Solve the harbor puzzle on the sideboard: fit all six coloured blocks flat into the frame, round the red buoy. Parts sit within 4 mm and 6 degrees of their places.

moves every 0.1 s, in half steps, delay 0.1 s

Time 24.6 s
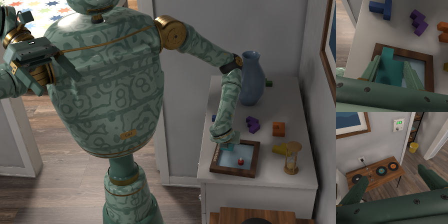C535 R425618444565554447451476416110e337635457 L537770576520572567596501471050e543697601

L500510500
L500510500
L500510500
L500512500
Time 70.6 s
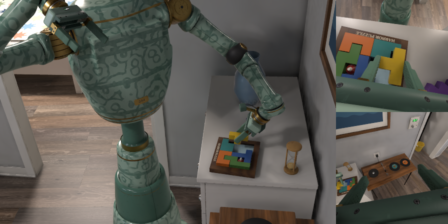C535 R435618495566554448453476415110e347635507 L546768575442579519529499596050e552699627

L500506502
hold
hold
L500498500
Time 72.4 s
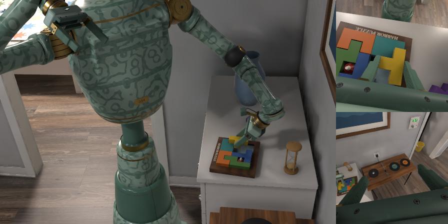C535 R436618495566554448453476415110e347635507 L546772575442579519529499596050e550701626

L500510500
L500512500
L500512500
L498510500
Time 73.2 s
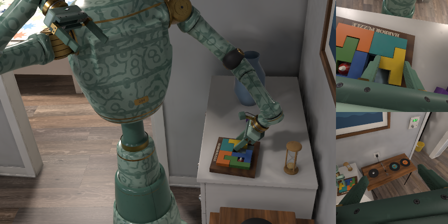C535 R436618495566554448453476415110e347635507 L545777575442580519529499596050e549703624

hold
L500500500500500500510
L500500502500500500508
hold
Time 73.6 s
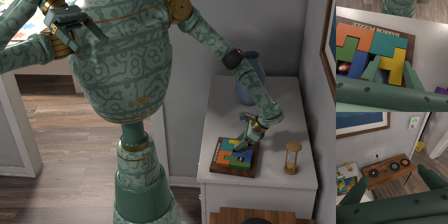C535 R436618495566554448453476415110e347635507 L545777575442579519529499596055e549703624

L500492502
L498482500
L498470500
L498458502
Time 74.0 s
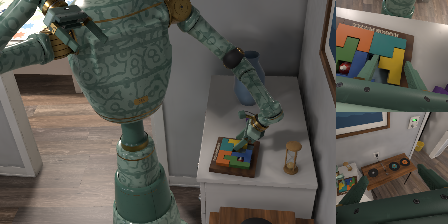C535 R436618495566554448453476415110e347635507 L545775575442580518529499596058e549702625

L505452505500510498500
L510450513497526494503
L521452525497544490500e517478508
L537458537495556491500e517478510
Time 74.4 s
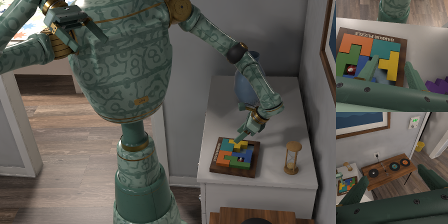C535 R436618495566554448453476415110e347635507 L546765576446581523537499593061e553698628

L544466547495562493500e518478512
L543474551497564496504
L539486553498566498500
L533498552500566500500
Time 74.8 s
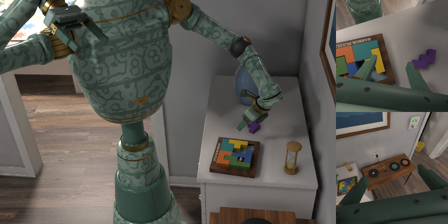C535 R435618495566554448453476415110e346635507 L555758586465585539574499568065e557693632

L527510551502566500500
L526516547502566500500e487516526
L522522546502564502500
L522524542504564499503
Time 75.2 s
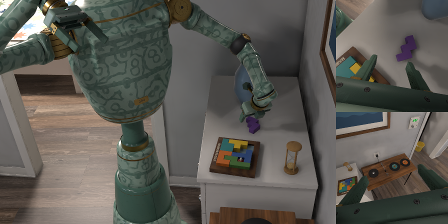C535 R436618495566554448453476415110e347635507 L562759596487585551597500524065e556693637

L521524540506564499500
L519526536506564499500
L517528534506564497500
L514528530507564495500
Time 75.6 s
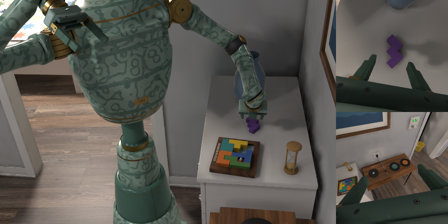C535 R436618495566554448453476415110e347635507 L566764605512583554597502476068e553697644

L511526525507558495500
L508524515506546497500
L505520507504534497500
L503514504502522498500
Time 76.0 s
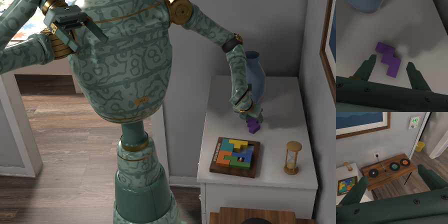C535 R435618496566554448453476415110e347635507 L569770610536580548579502438068e550698650

L500506502500512498500
L500502502
hold
L500500500
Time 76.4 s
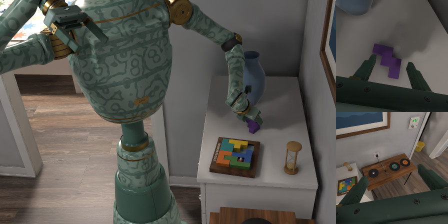C535 R435618495566554448453476415110e347635507 L569772611542580544571502430068e550698652

hold
L502506502
L507514507
L507518509
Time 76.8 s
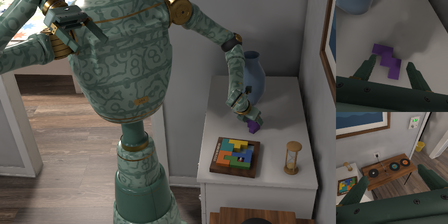C535 R435618495566554448453476415110e347635507 L570773611541580544572501430068e550698652

L507520509
L505518505
L502512502
L500506500
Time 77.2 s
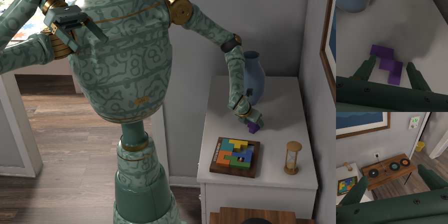C535 R436618495566554448453476415110e347635507 L571777613541580544572502430068e549699651

hold
hold
L500500500500500500460
L500500500500500500460
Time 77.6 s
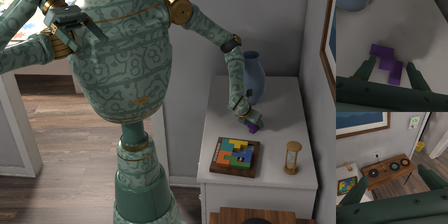C535 R435618495566554448453476415110e347635507 L571778613541580544572502430068e549699651

L500500500500500500460
L498498500500500500490
L498498500500500500490
L500494502500500500490
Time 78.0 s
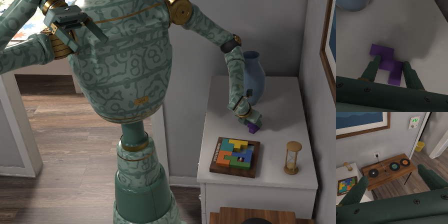C535 R436618495566554448453476415110e347635507 L571778613541580544572502430050e549699651

L500484502
L500470502
L500458500
L497450492500510500500e510484513
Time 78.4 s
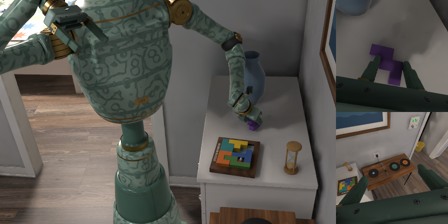C535 R436618495566554448453476415110e347635507 L571773613541580544571501430050e550697652

L493444481500524500500
L482450458500540500500
L473458429500552500500
L466472408500556500500
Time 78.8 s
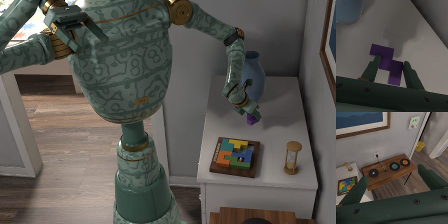C535 R436618496566554448453476415110e347635507 L569763606550580533554501416050e553693655

L463482400500558500500
L460492398500560498500
L458500399500560498500
L459508404498558500500
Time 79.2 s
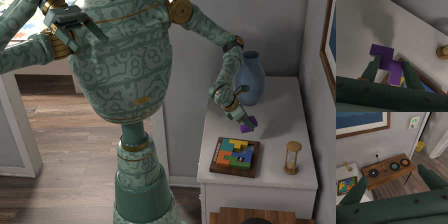C535 R436618495566554448453476415110e347635507 L560760584559580510513502401050e551699647

L463516414498552502500
L471522435498544500500
L483528460498534500500
L491528481500520500500
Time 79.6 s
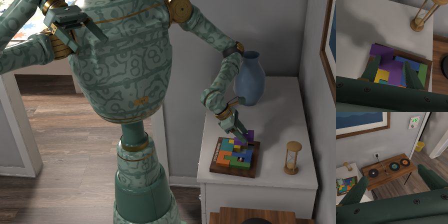C535 R435618495566554448453476415110e347635507 L553764568558580488478502403050e550701638

L497524494500508502500
L498516500
hold
hold
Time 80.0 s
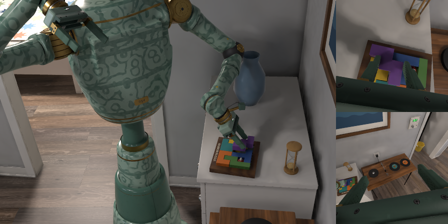C535 R436618495566554448453476415110e347635507 L553768566557581485472502404050e550702637

hold
hold
L500500502
hold
L500500502
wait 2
L500500500
L500502500
L502504498
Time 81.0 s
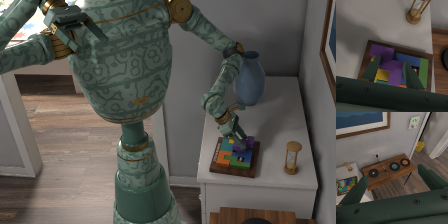C535 R435618495566554448453476415110e347635507 L553768566557581485472502404050e550702637

L502506498
L500508500
L500510500
L498512500
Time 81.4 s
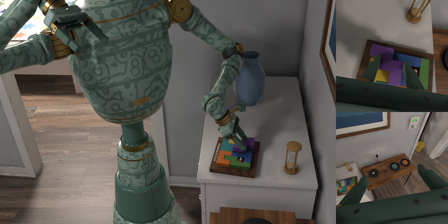C535 R436618495566554448453476415110e347635507 L553770566557581485472502404050e550702637

L498510500
L500510502
L502510502
L500510500
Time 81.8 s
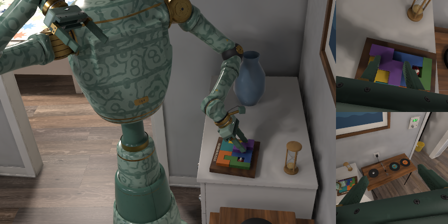C535 R436618495566554448453476415110e347635507 L553773566557581485472502404050e549703636

L500508500
hold
L500502502
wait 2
L500500500
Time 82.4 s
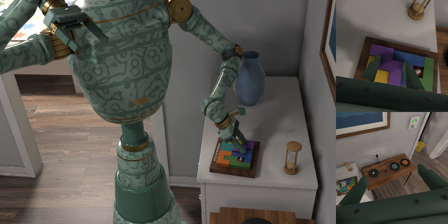C535 R435618495566554448453476415110e347635507 L553774566557581485472502404050e549703636

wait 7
L500500500500500500510
L500500500500500500508
hold
hold
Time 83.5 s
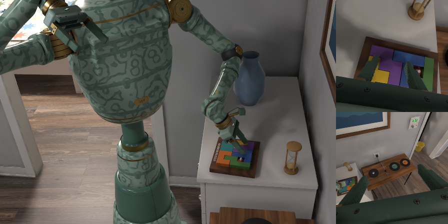C535 R435618495566554448453476415110e347635507 L553774566557581485472502404058e549703636

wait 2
L500490502
L500478502
L500466502
L498456502
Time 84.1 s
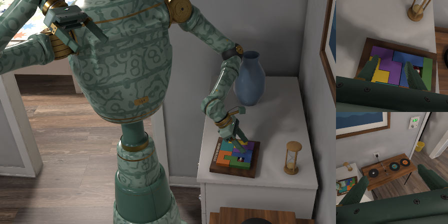C535 R436618495566554448453476415110e347635507 L553772566557581485472502404058e549702637

L498442500
L500430500500500498517
L500414502
L500402502500500500533
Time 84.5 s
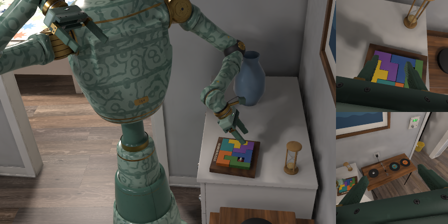C535 R436618495566554448453476415110e347635507 L553760566557581484471501404060e552699638

L500410502
L502426500500498500517
L502450500
L500470500
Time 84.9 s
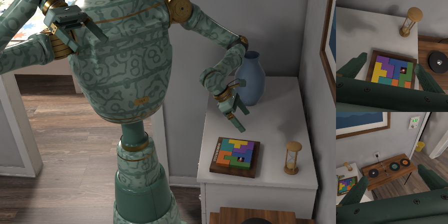C535 R435618495566554448453476415110e347635507 L553741566557581484472501404110e555696639

L500486500
L500494500
hold
hold
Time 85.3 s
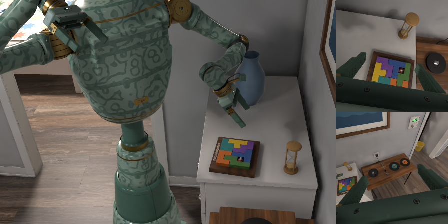C535 R435618495566554448453476415110e347635507 L553737566557581484472501404110e555695639

hold
hold
hold
hold
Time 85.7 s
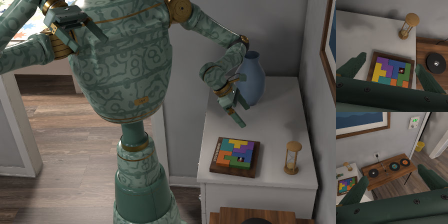C535 R435618495566554448453476415110e347635507 L553737566557581484472501404110e555695639

hold
hold
hold
hold
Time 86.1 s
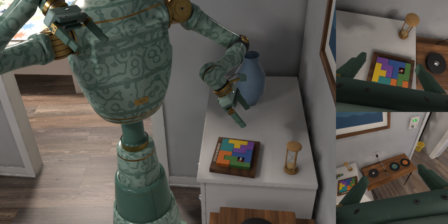C535 R435618495566554448453476415110e347635507 L553737566557581484472501404110e555695638

done
